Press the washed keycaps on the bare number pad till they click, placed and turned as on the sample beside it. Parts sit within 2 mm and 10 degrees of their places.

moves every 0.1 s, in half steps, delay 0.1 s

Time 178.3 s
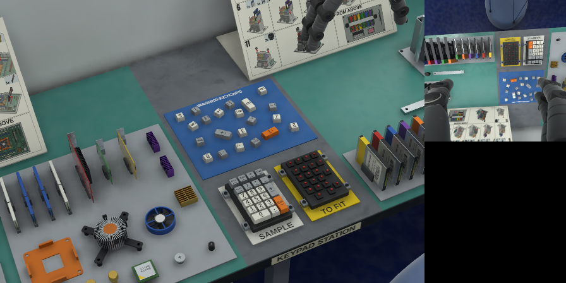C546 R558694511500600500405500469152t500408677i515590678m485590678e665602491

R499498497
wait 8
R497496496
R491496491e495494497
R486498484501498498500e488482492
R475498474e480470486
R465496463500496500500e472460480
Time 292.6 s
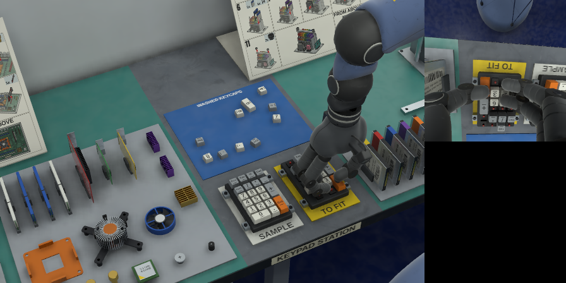C546 R549769482494600497410494458018t500479658i515519660m485519660e650639510

R499504497
Rt500500502
R497502496
R497494496501500498500
R497484496502500496500t500500503
R486478502503500495500t500500501
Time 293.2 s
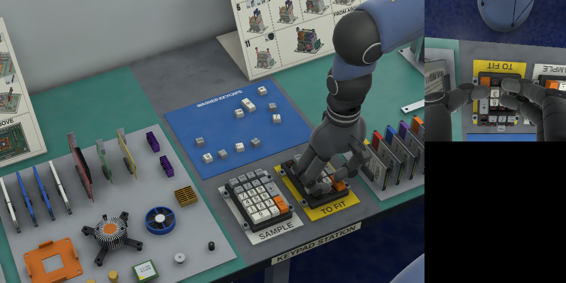C546 R549768482496600498410495458018t500479659i515519660m485519660e649639510

R471478510503502495500e460476496
R447486521504504493500t500500499
R426494533503504495500
R405498540502506496500
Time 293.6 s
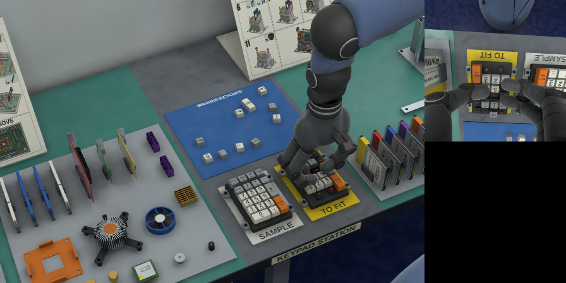C546 R541765485500600500409500459018t500479659i515519660m485519660e639634509

R394498544503506499500
R389502544502506501500e406514496
R389510544502506501500e405518493
R387514549502508501500e402528492
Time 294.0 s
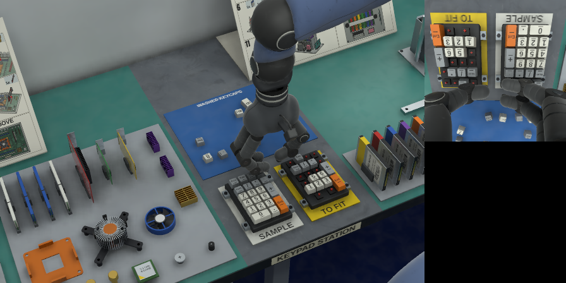C546 R517766495501600500407501464018t500479659i515519660m485519660e618636508

R389516553502508501500e405532489
R402518545503506504500e413530486
R419518534503504504500e425528485
R441514525504504502500
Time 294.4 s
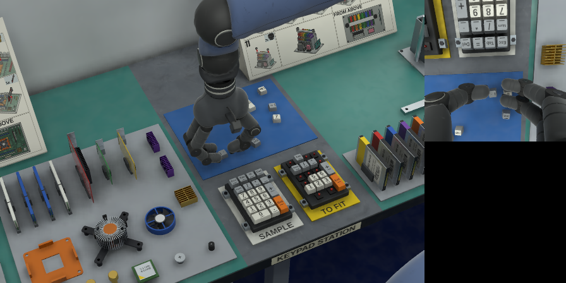C546 R494770505501600499405501469018t500479659i515519660m485519660e597642505

R463508515
R483502507
hold
hold
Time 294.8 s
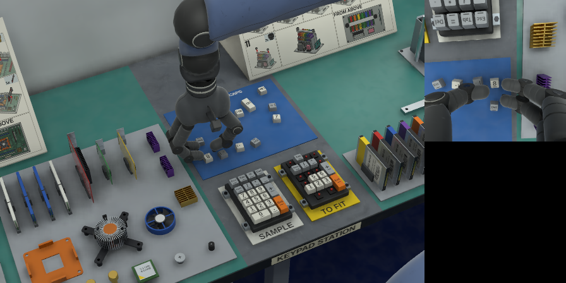C546 R487772509501600500405501470018t500479659i515519660m485519660e588645503

hold
R506496501500510500500
R515494505500522500500
R529492510500538500500
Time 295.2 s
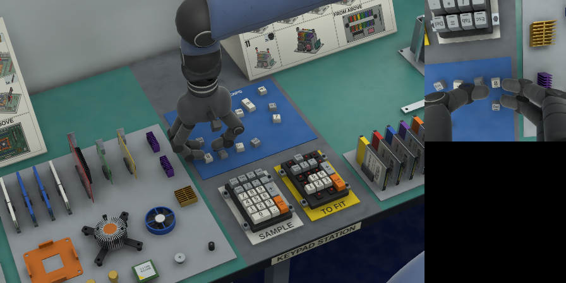C546 R488772509501600500403501475018t500479659i515519660m485519660e589645503

R540492513500556500500e545516518
R552496517500572500500e555520520
R562500519500582500500e564518520
R565500521500584500500e560500514
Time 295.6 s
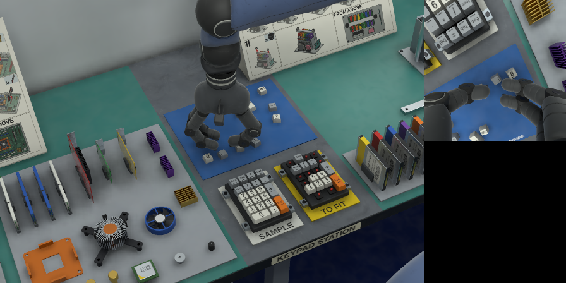C546 R498771514500600500402500522018t500479659i515519660m485519660e599648507

R565494521500584500500e559496511
R556496514500576500500
R547502510501564498500
R532502507501546498500
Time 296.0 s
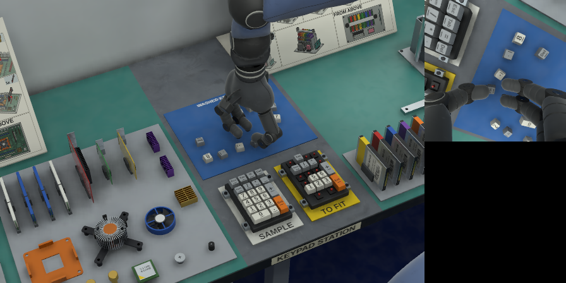C546 R513771519500600500437500578018t500479659i515519660m485519660e616650511

R518500504500528500500
R508500502
hold
R499498497501500498500
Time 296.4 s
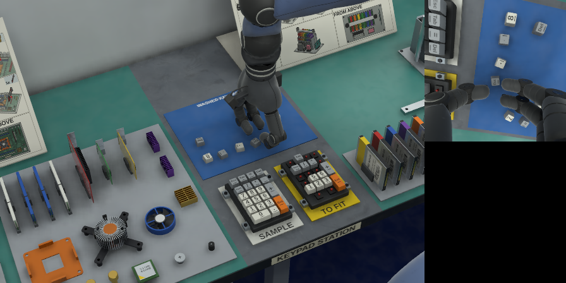C546 R516771520500600500447500585018t500479659i515519660m485519660e619652512

hold
R499498497500500500500
hold
R497504496
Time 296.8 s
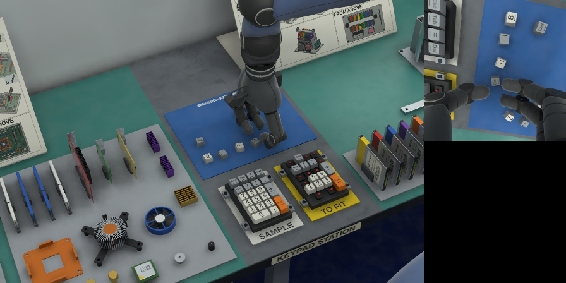C546 R516772520500600500447500585018t500479659i515519660m485519660e619652512

R495512496
R496516498e493510501
R498516499
R499508497
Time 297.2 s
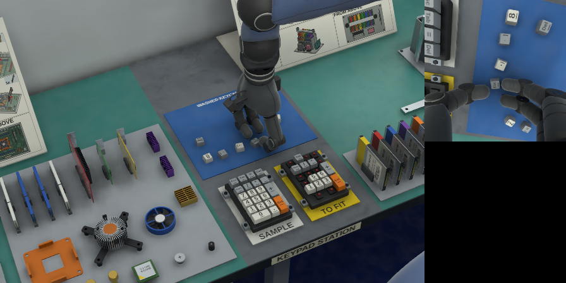C546 R516775520500600500447500585018t500479659i515519660m485519660e618653512

R499502497
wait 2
Rt500504500i500496500m500495500
Rt500505500i500495500
Rt500505500i500495500m500494500
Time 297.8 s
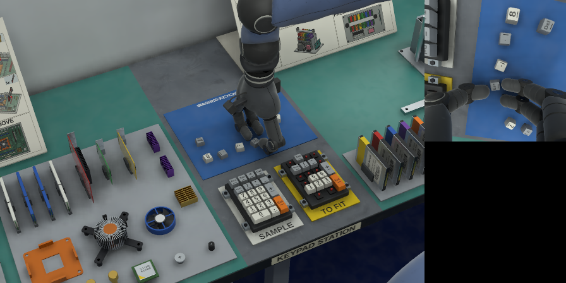C546 R516776520500600500447500585017t500480659i515519660m485519660e618654512

Rt500504500i500495500m500494500
Rt500499500i500499500m500494500
Rm500494499
Rt500501499i500498499m500499499
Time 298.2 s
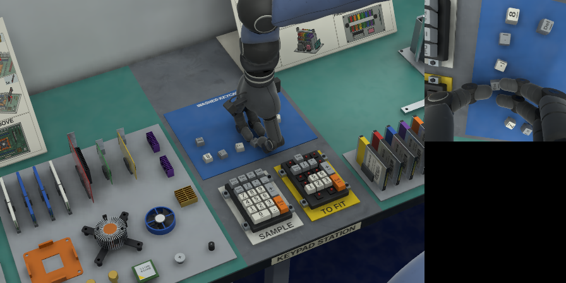C546 R516775520500600500447500585008t500483660i515515661m485511661e618653512

Rt500503498i500497498m500500499
Rt500505498i500495498m500499499
hold
hold
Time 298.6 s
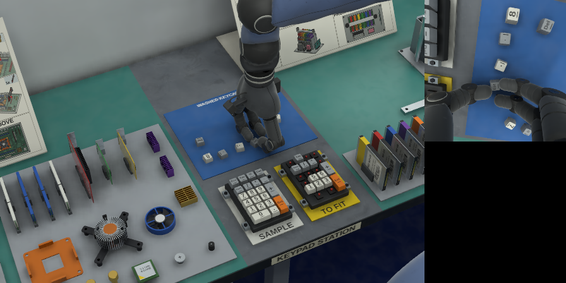C546 R516776520500600500447500585007t500483659i515515661m485509659e618654512

R497490496t500504498
R497484496
R497474496m500499499
R499468497500498500500
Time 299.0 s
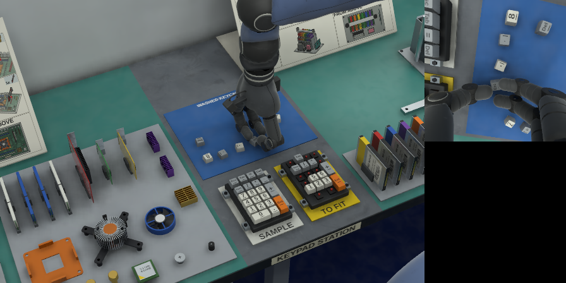C546 R515774520500600500447500585005t500484659i515514660m485508659e618653512

R500466496500490500500
R500466491500478500500
R503470484501458498500e499466493
R508478479499438497500e504464493
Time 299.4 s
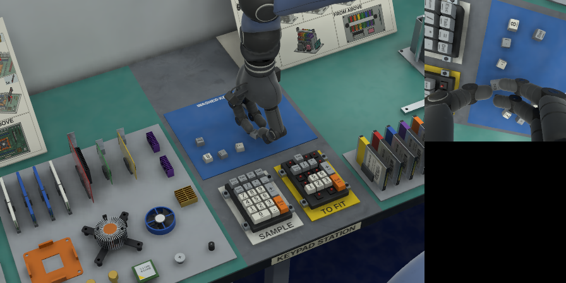C546 R516767519500600500437500578004t500484659i515514660m485507658e619646511

R511488477498422499500e505472494
R514496476498412499500e507474495
R515500474500408500500e505472494
R513498473500408500500
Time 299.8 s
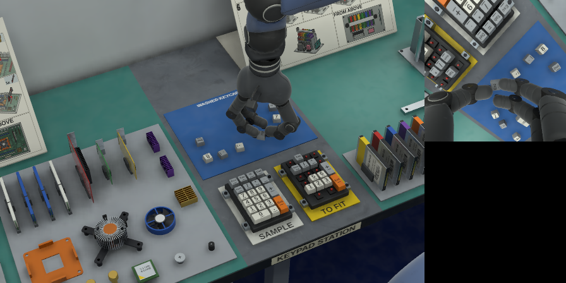C546 R518765514501600500406500535004t500484659i515514660m485507658e620640510

R514498471498408499500
R514496471498408499500e502472492
R514498471500408500500e501468489
R513498473500408500500e501468489
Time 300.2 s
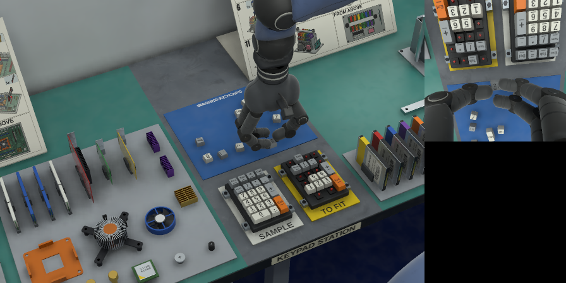C546 R522765508500600500406500465004t500484659i515514660m485507658e621633508

R515498474500408500500
R512496475500406500500
R512500475498408499500e495472488
R514500476499410497500
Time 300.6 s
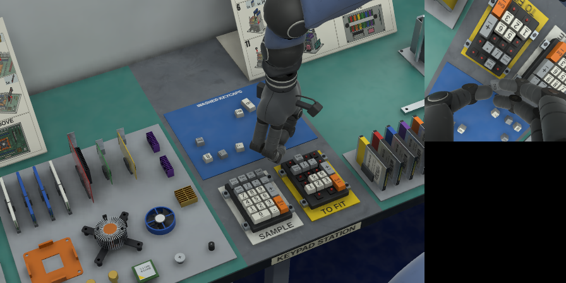C546 R526765502500600500461500408004t500484659i515514660m485507658e621624504

R513500478500418500500
R512502481500428500500
R510502485500450500500e495488496
R504502488500472500500
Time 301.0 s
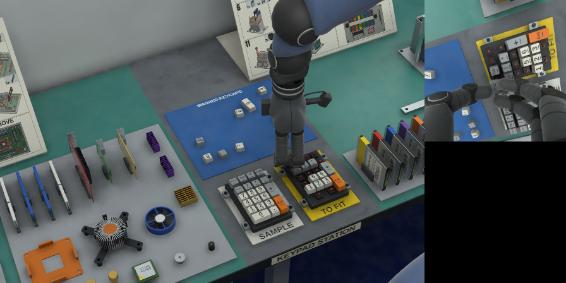C546 R529766498500600501518501402004t500484659i515514660m485507658e620619502

R499500493500486500500
R499498497
hold
hold
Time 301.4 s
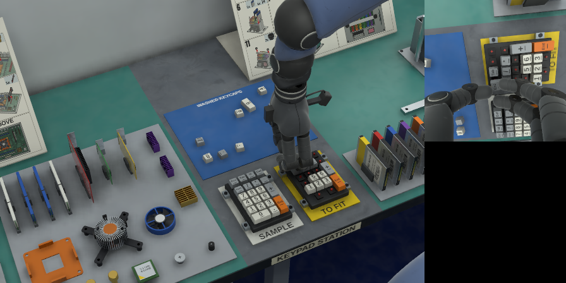C546 R530766497500600500527500404004t500484659i515514660m485507658e620619502

R498502499500504500500
R498506499500508500500
R498508499
R498508499
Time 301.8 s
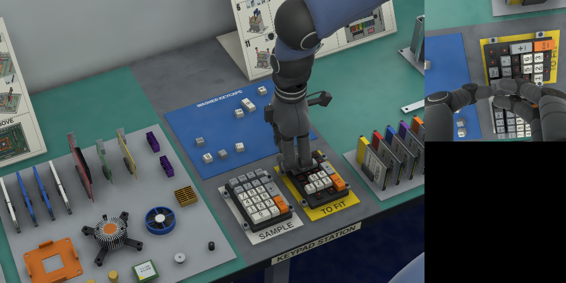C546 R529767497500600500524500403004t500484659i515514660m485507658e620620503

R498508499
R499506497
R499502497
hold
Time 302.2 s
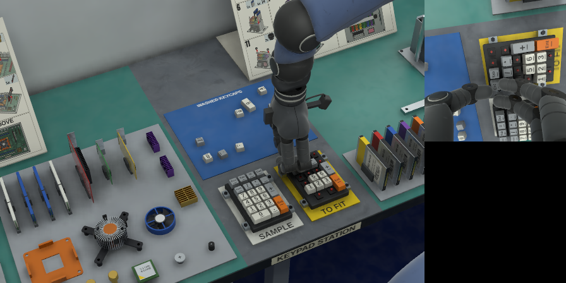C546 R529769497500600500524500403004t500484659i515514660m485507658e619621503

hold
Rt500502498i500498499
R501500498t500499500i500499500
Rt500498500i500502500m500502500
R499498497t500497500i500503500m500503500
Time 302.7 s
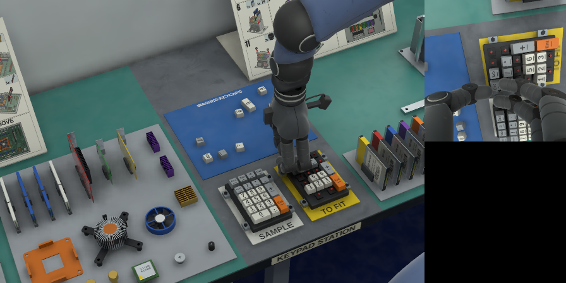C546 R529769498500600500524500403005t500484659i515514660m485507658e619621503

R499496497t500496500i500505500m500505500
R499492497t500496500i500507501m500509501
R499486497i500507501m500509501
R499482497i500506501
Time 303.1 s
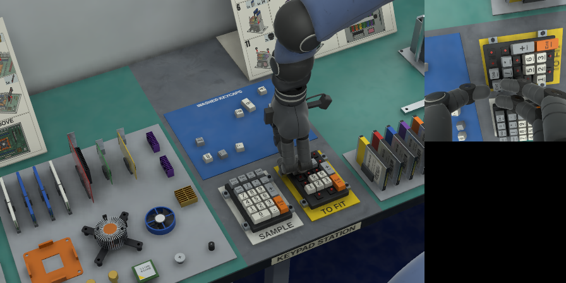C546 R530769498500600500524500403013t500480659i515518660m485512658e620621503

Rm500504501
Ri500502500
R498498499
Ri500499500
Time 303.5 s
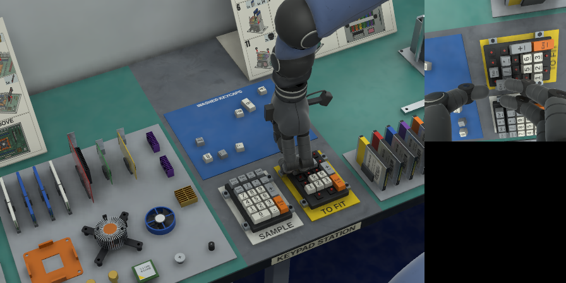C546 R530767498500600500524500403021t500478659i515524661m485519660e620620503

hold
Rt500505500i500500499m500496501
hold
Rm500495500
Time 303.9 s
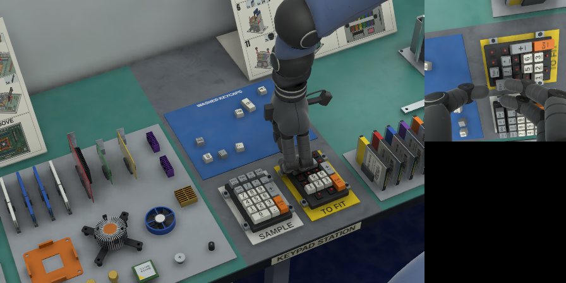C546 R530767498500600500524500403020t500479659i515523660m485519660e620620503

Rt500503499m500494499
Rt500503500m500494500
Rt500503500m500495500
Rt500503500m500495500
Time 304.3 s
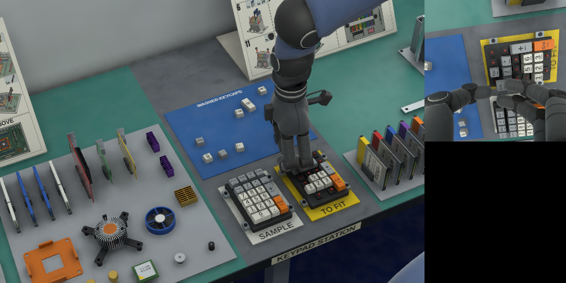C546 R530767498500600500524500403011t500484658i515524660m485512660e620620503

Rt500503500m500496500
Rt500503500
Rt500503500
Rt500504500
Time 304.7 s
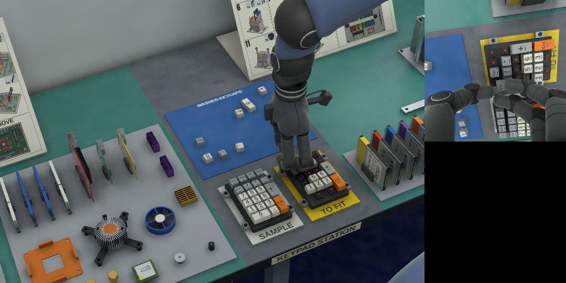C546 R530767498500600500524500403005t500488659i515524660m485507660e620620503

Rt500499499
Rt500500499i500499500m500498499
Rt500499499
Rt500501499i500498500m500498499
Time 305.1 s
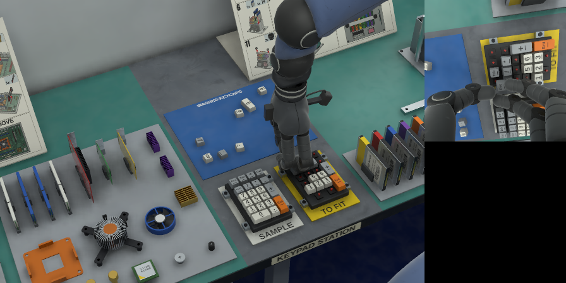C546 R530767498500600500524500403003t500489658i515523660m485506660e620620503

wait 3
Rm500499500
hold
hold
Ri500499500m500499499
Rt500501500
hold
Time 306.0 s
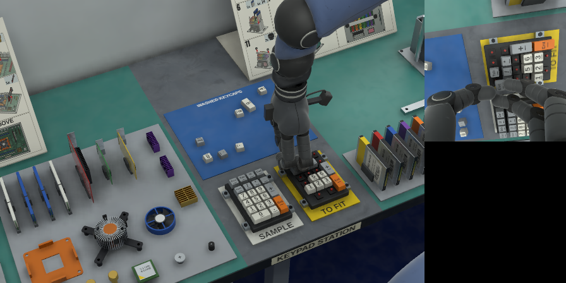C546 R530767498500600500524500403001t500490657i515522660m485505660e620620503

hold
R496496505m500499500
R491494513
R484492528e487500498
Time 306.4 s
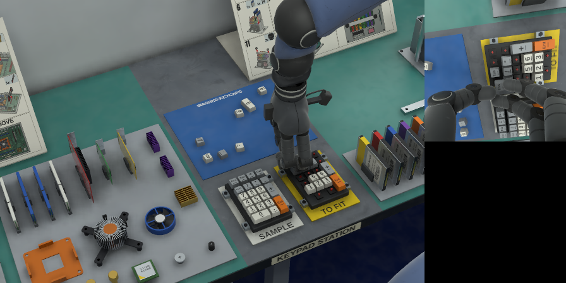C546 R529766498500600500524500403000t500490657i515521659m485504659e620620503

R477492542e481502497
R472494553t500501500e478510500
R469498558e474516503
R469508558e471522506
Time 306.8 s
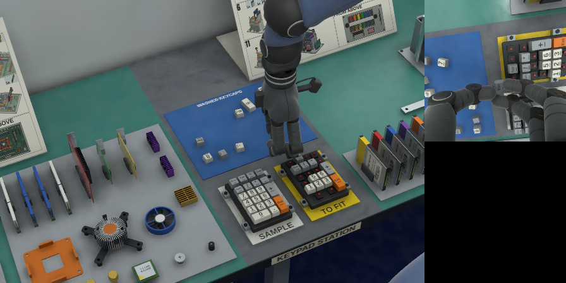C546 R525765507500600500524500403000t500490658i515521659m485504660e617620502

R473518549i500499500e471526506
R483526534
R490530520
R496528507m500498499
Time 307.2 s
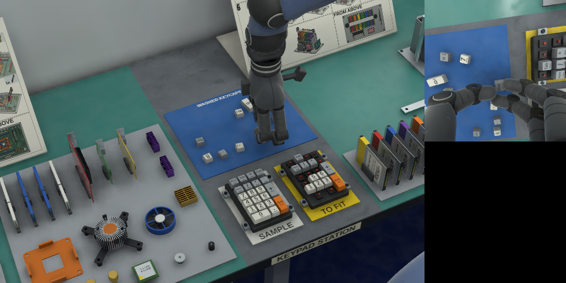C546 R519769519500600500524500403000t500490658i515521660m485504660e611625503

R502520501
R501508498
hold
hold
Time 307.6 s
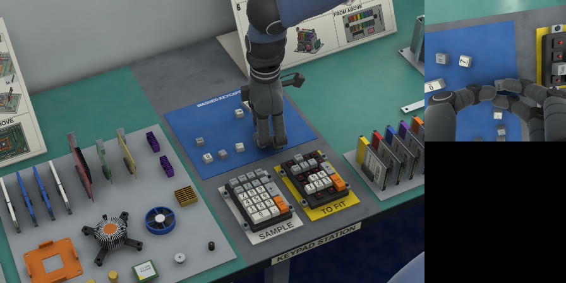C546 R519774520500600500524500403000t500490658i515521660m485504660e610628504

hold
R499502497
R497504496
R497504496
R499504497
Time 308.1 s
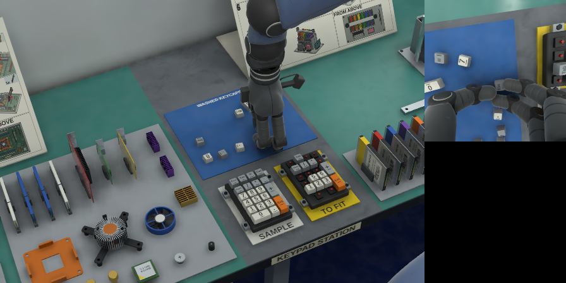C546 R519775520500600500524500403000t500490658i515521660m485504660e610629504

hold
hold
hold
Rm500499500
Rt500499500i500501500m500501500
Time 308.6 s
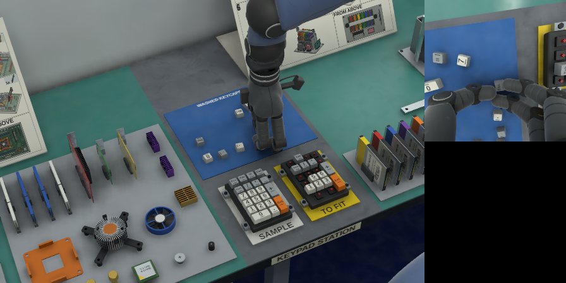C546 R519776520500600500524500403000t500490658i515521659m485504659e610629504

Rt500498500i500502500m500502500
Rt500496500i500504500m500504500
Rt500495500i500506501m500505500
Rt500491500i500509501m500514500
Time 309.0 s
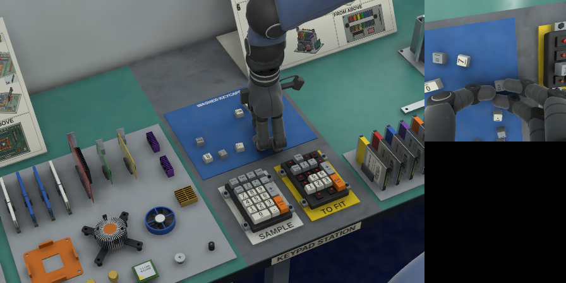C546 R519776520500600500524500403004t500487658i515522658m485507660e610629505

Ri500510502
Ri500510502
Ri500508502
Rt500499501i500507503
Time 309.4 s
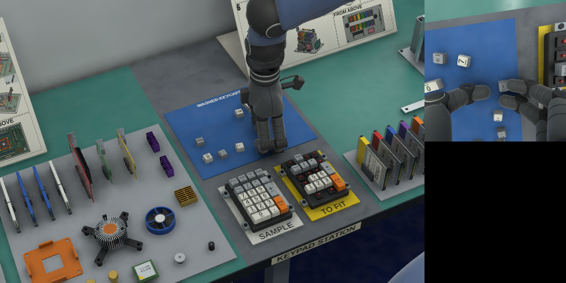C546 R519776520500600500524500403022t500480658i515529658m485519660e610629504

hold
Ri500506503
hold
Ri500506504
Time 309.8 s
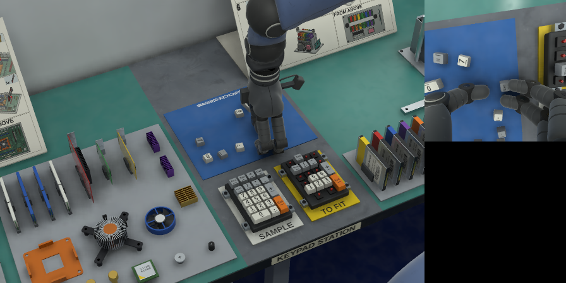C546 R519776520500600500524500403023t500479659i515530659m485520660e610629504

hold
hold
Ri500506504
hold
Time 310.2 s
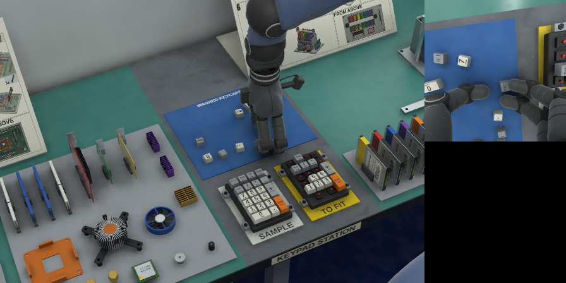C546 R519776520500600500524500403024t500479659i515530660m485520660e610629504

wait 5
R500502496
R500504496
R499504497
R499504497
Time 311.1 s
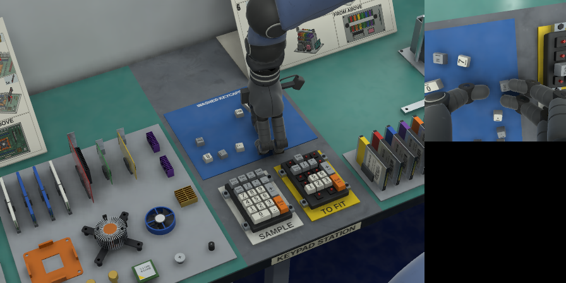C546 R519776520500600500524500403024t500479659i515530660m485520660e610629504

R502504496
R503504495
R503504490
R504504488i500507505
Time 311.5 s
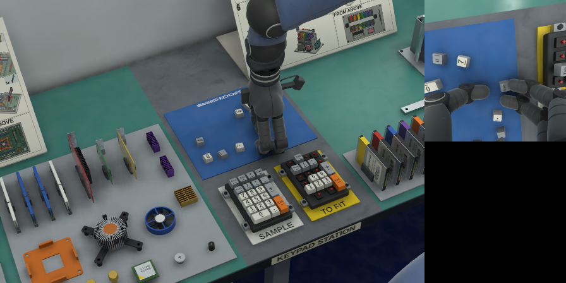C546 R519776519500600500524500403023t500479659i515528659m485520660e610629505

R505504489i500509505
R504502491
R503498495i500511505
R502496496i500511505
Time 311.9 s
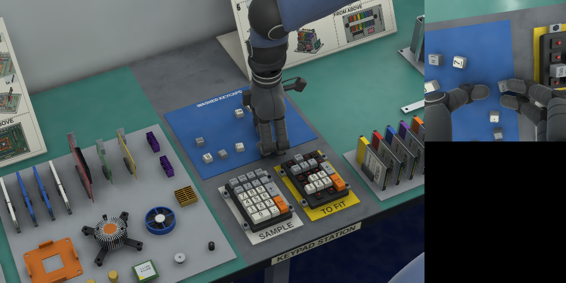C546 R520776518500600500524500403023t500479659i515528659m485520660e610629505

Ri500510505
hold
Ri500507503
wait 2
Ri500506502
hold
Ri500505502
Ri500505502
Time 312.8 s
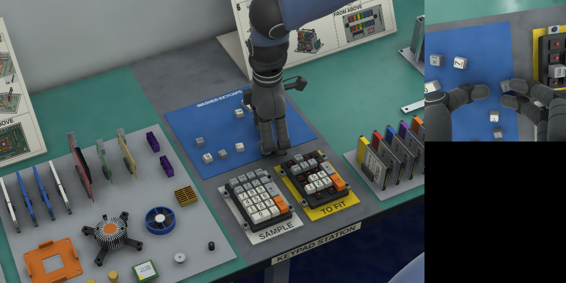C546 R520775518500600500524500403024t500479659i515532661m485520660e611629505

hold
Ri500504502
Ri500504501
hold
Ri500503501
R497490496
R497478496
R503472499500508500500i500501501
